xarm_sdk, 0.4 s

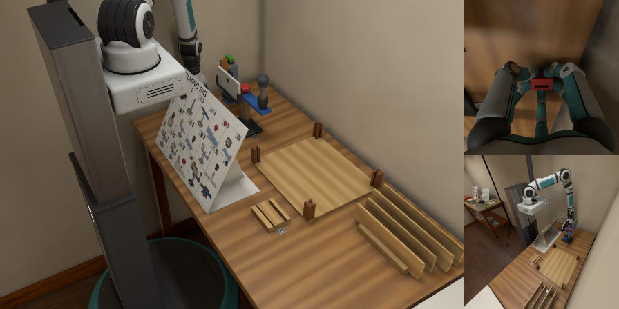R 374 352 18, 0 0 -100, 75 66 0, 28, tips 0 -22 146, 20 -7 146, 15 21 147, -12 16 145, -24 -7 147. Base. Camera -225 -1072 1024, 36 68 -64, 87 -49 -4
arm.set_servo_cartesian([373.6, 352.2, 17.8, 179.8, 0.0, 131.5])
arm.set_gripper_position(153)
arm.move_thumb(0.0, -21.6, 145.5)
arm.move_index(19.6, -7.5, 145.6)
arm.move_middle(14.6, 20.6, 146.7)
arm.move_ring(-11.9, 16.0, 144.6)
arm.move_little(-24.1, -7.4, 146.9)
base.move(0.0, 0.0, 0.0)

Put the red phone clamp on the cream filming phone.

arm.set_servo_cartesian([373.8, 352.3, 35.2, 176.2, -0.1, 131.5])
arm.set_gripper_position(75)
arm.move_thumb(0.0, -10.6, 139.6)
arm.move_index(4.7, -0.5, 136.7)
arm.move_middle(1.6, 2.6, 135.7)
arm.move_ring(-3.8, 5.8, 138.5)
arm.move_little(-3.1, -1.4, 135.8)
base.move(0.1, -0.1, 0.0)
